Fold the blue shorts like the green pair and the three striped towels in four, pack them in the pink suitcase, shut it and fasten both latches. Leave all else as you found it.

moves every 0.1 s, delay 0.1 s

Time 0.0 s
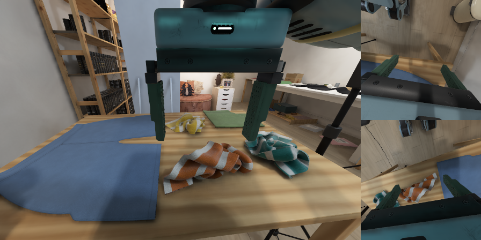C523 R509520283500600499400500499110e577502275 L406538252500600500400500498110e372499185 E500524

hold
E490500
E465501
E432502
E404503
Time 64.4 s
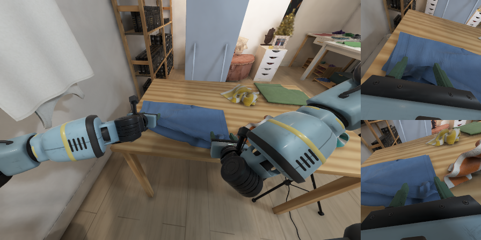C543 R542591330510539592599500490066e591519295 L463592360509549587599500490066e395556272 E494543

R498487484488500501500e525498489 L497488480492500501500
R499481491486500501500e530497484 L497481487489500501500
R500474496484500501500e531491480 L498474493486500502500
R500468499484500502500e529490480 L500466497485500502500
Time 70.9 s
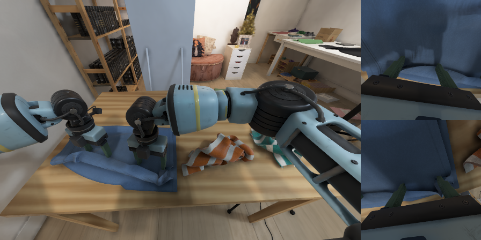C543 R474601298497599484598500480080e553537301 L420601310498600492597500476080e374543255 E494543

R499500482 L495500482
R499500483 L495500484
R499500489499500500500 L497500490
R500500497
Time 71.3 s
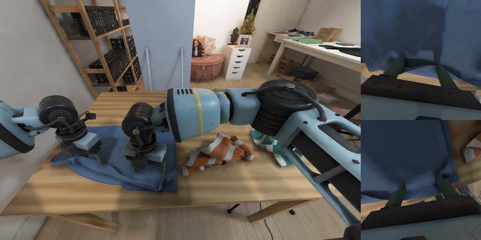C543 R474601292497599483598500480080e553537301 L418601304498600492597500477080e371543251 E494543

hold
hold
hold
R501500495500500500527 L498500493
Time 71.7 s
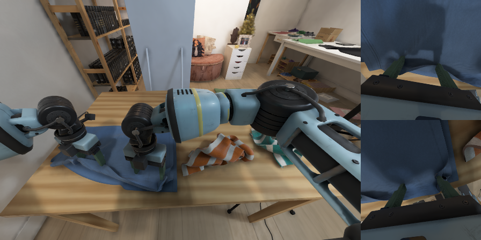C543 R474601292497598483598500480080e553537301 L418601304498600491597500477080e370543250 E494543

R502500489 L496500487
R502500487 L495500484
R502500487 L495500484
R502500488 L495500484
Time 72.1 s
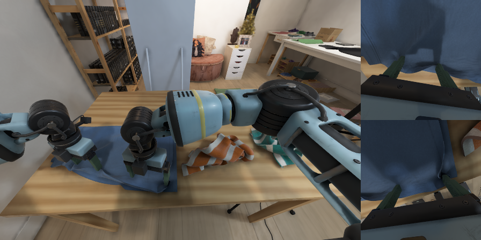C543 R474601288497598483598500480107e553537301 L417601298498600491597500476080e368543246 E494543

R502500488 L495500485
R501500487 L495500485
R501500487 L495501484
R501500487 L496501484
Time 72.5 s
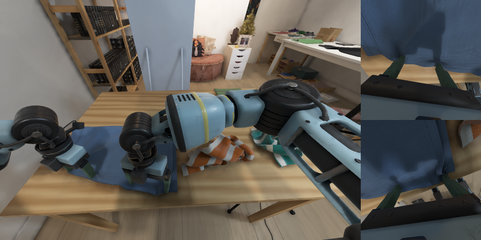C543 R475601282497598483598500480107e554536301 L415601292498600492597500476080e365543240 E494543

R502497488 L496498485
R502483491 L496483488
R501468495 L496467492e496486491
R501460497 L496459493
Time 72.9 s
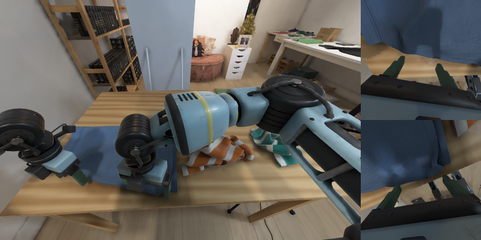C543 R476594278496598483598500480107e554533301 L413594285498600492597500477080e362541234 E494543

R501462497 L497462494
R501477498 L498477496
hold
L500500500
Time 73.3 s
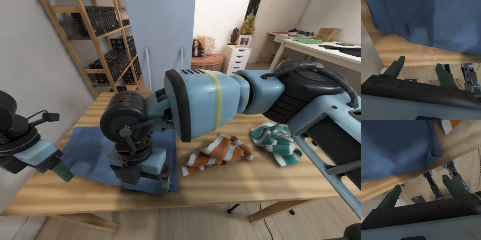C543 R476584277497598483598500480107e555527300 L412584284498600492597500476080e362538232 E494543

hold
R501500501501500500460 L498500503501500500500
R506499507505499500460 L489499517504497500500
R513498514509498499460 L479498532506494500500
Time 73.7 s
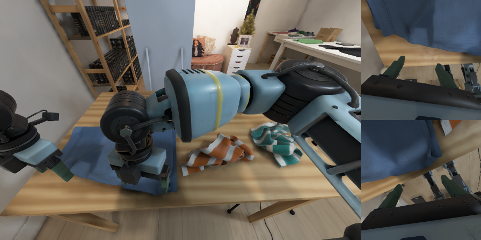C543 R477584278497599486598501481087e556526300 L410584287498600494598500478080e362538232 E494543

R517498518511498498460e512484498 L474498539507492499500
R517498518512498499460 L473498540508492499500
R516497517512498499460 L472498541509492499500
R517497517512498498467 L473498541509492500500e503497508
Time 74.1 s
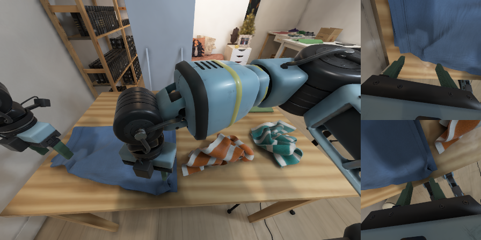C543 R484583286498600503599502484030e561520300 L398583303500600505599501490080e362538234 E494543

R517498518511498498500 L473498541508492500500
R516497517511498499500 L473497540508492500500
R516497517512498499500 L473497540509492499500
R515497516511498499500 L474497538509493499500
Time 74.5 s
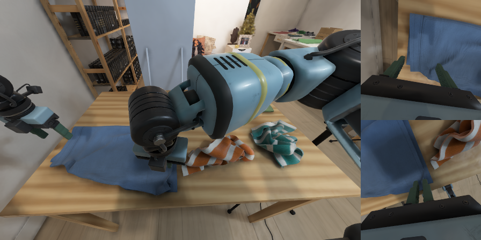C543 R491581293500598520599503487011e567516298 L386581320499599516600500502080e364537239 E494543

R509498510507498499500 L484498524505496500500
L494499509
R501500500
L500500500501500500500
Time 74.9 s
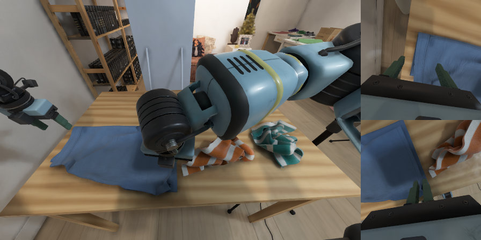C543 R494581296500597526599503489011e568514298 L382581326499598520600500506080e365537241 E494543

hold
hold
R490509496495500500500
R481517491490500500500
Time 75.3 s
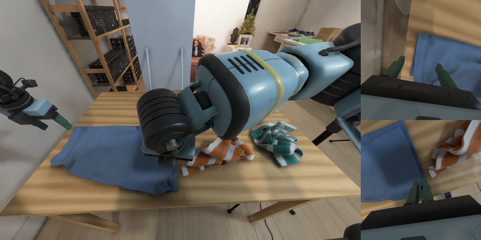C543 R494581296500597525599502489011e569514298 L382581326499598521600500506080e365537241 E494543

R477521489488500500500
R478520489488500501500
R479519489489500501500e483517503
R481519490490500501500
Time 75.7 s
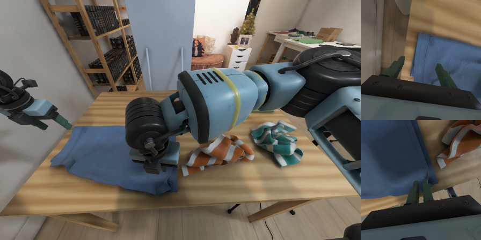C543 R484589291500600508599501489011e561522300 L382581326499598521600500506080e365537241 E494543

R489518493493500500500
R498517497
R503515498
R506514498
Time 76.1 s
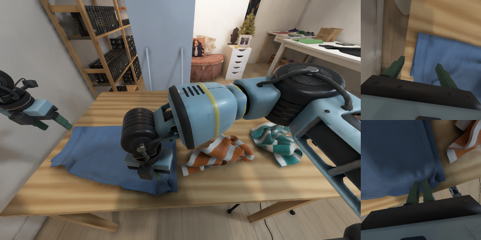C543 R481598288500600500599500489011e556530301 L382581326499598521600500506080e365537241 E494543

R510509496
R514504495
R516501494
R516500494
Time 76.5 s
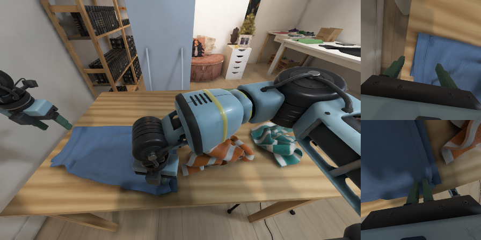C543 R486601286500600500599500489011e561531301 L382581326499598521600500506080e365537241 E494543

R516500494
R516501493
R516501493
R516501494
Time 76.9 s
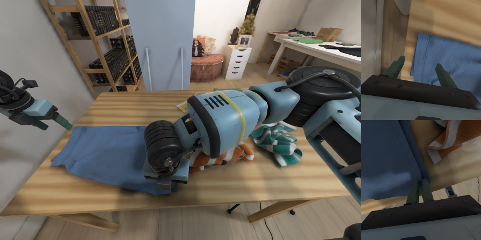C543 R493601284500600500599500489011e567530301 L382581326499598521600500506080e365537241 E494543

R516500494
R516498494e513494498
R514484495
R512468498
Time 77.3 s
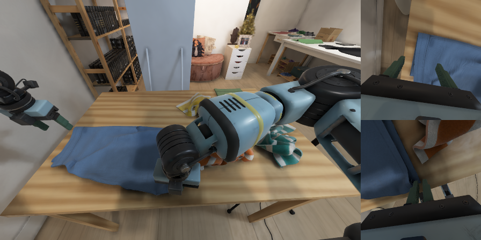C543 R499600282500600500599500489011e573529301 L382582326499598521600500506080e365538241 E494543

R511461498
R512461500
R524472504502500500500
R538484508504499500500
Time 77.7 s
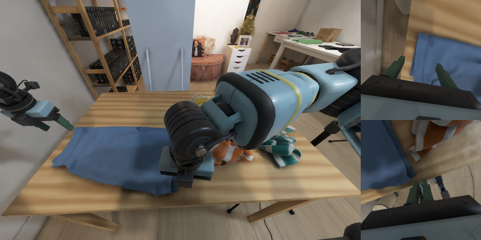C543 R507585282500600501599500489011e582521298 L382583326499598521600500506080e365538241 E494543

R545490511505498499500
R546490511505498499500e547495480
R545490511505498499500e549495476
R545490511505499499500
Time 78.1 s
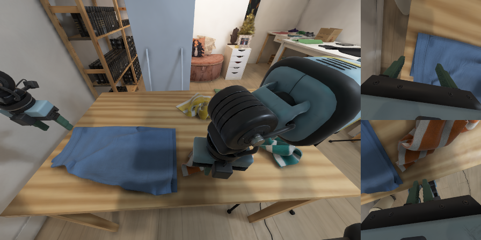C543 R523580286500600508600501491011e598518293 L382582326499598521600500506080e365537241 E494543

R545490511505499499500
R545491511505498499500
R545490511505498499500
R545490511505498499500
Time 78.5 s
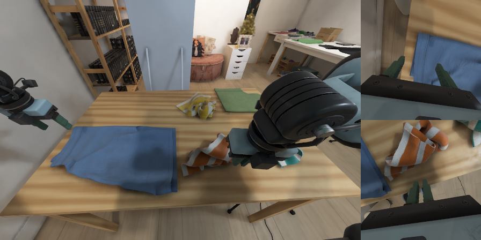C543 R545574292500599516600501494011e623521276 L382581326499598521600500506080e365537241 E494543

R545490511505499499500e537510460
R545490511505499499500e533509458
R544490511505498499500
R541491510504498499500
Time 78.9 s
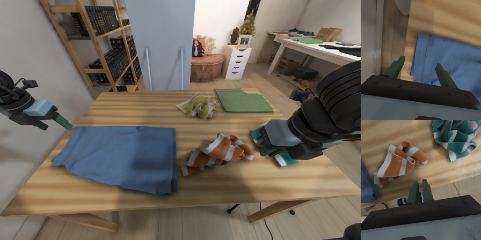C543 R565570297500597523600501497011e638526259 L382581326499598521600500506080e365538241 E494543

R526494506
R509498503501500500500
hold
hold
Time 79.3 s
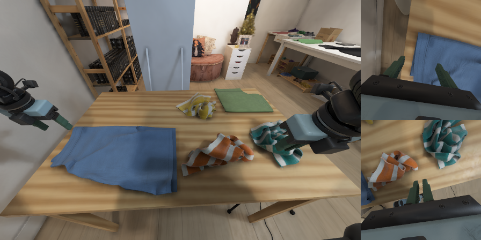C543 R572569299500597525600501497011e641529253 L382581326499598521600500506080e365538241 E494543

hold
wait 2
R499500500
hold
hold
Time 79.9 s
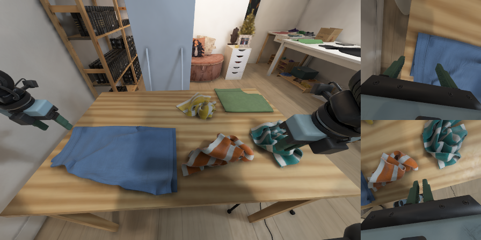C543 R571569299500597525600500497011e641529253 L382581326499598521600500506080e365538241 E494543

hold
L499512499494500500476
L498525498488500500500
R500500500 L498531498486500499500
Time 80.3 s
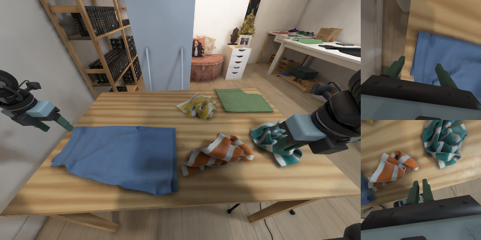C542 R571569299500597526600500497011e641529253 L382585326499599515600500505072e366538242 E494543

L497529498487500499500
L498523498492500500500
L500518499
L500514500
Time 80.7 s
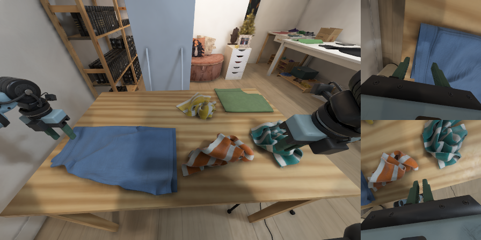C543 R571569298500597525600500497011e641529253 L381596325500600500600500505056e370541249 E494543

L500514500
L500515500
L500514500
L500509500
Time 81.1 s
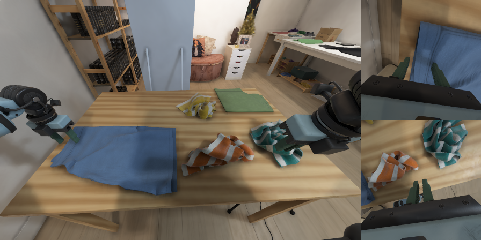C543 R571569298500597525600500497011e641529253 L381602325500600500600500505056e370544249 E494543

hold
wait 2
L500501500
L500502500
hold
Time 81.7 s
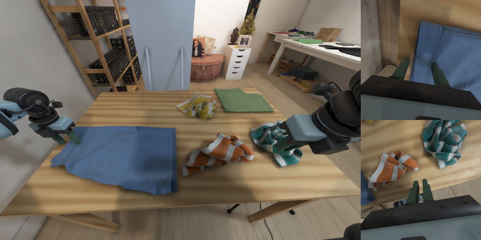C543 R571569298500597525600500497011e641529253 L381604325500600500600500505056e370545249 E494543

hold
hold
L500502500
L500503500
hold
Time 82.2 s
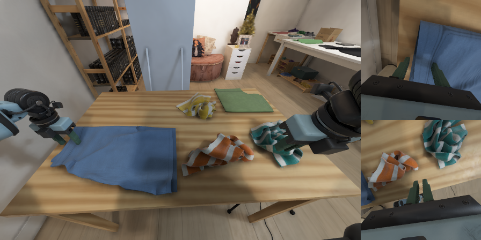C543 R571569298500597525600500497011e641529253 L381604325500600501600500505056e370545249 E494543

hold
L500503500500500495500
L500504500500500490500
hold
L499503500500500497500
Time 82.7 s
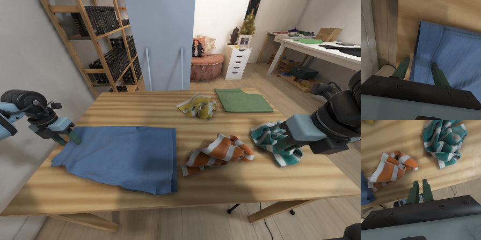C543 R571569298500597525600500497011e641529253 L381605325507600501600493505056e370546249 E494543

L500502500
hold
L500502500500500500486
L503502500500500499500
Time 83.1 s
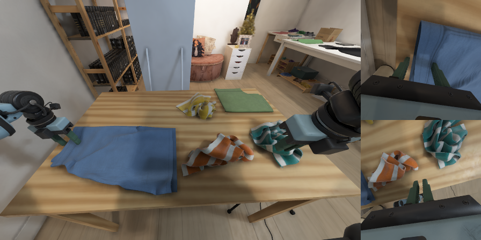C543 R571569298500597525600500497011e641529253 L381605325510600501599490505056e370546249 E494543

L506502500500500498500
L504502500499499498497
L502502500499500499490
L501502500500500500500
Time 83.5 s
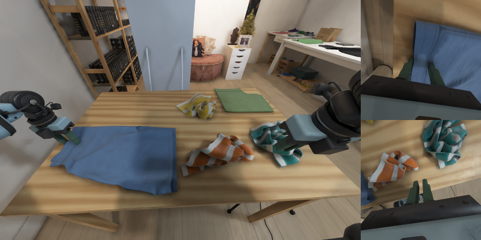C543 R571569298500597525600500497011e641529253 L383605326513599501599487506033e370546249 E494543

L499502499500500501509
hold
L500502500500500500500
hold
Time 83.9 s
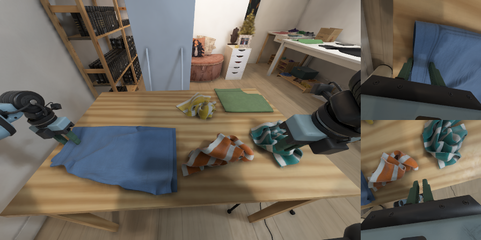C543 R571569298500597525600500497011e641529253 L382605325512599501599488506042e370546249 E494543

L500502500
hold
L501502500500500500490
L503502500500500500490
L505502500500500500490
L504502500
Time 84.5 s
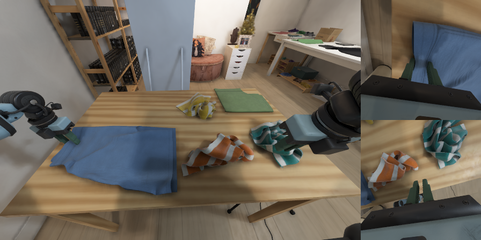C543 R571569298500597525600500497011e641529253 L383605325512599501599488506030e370546249 E494543

Le500497500
hold
hold
hold
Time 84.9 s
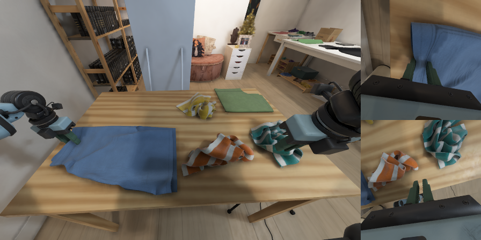C543 R571569298500597526600500497011e641529253 L384605326512599501599488506028e370545249 E494543

hold
L503502500499500502490
L505501500499500504500
L505501500
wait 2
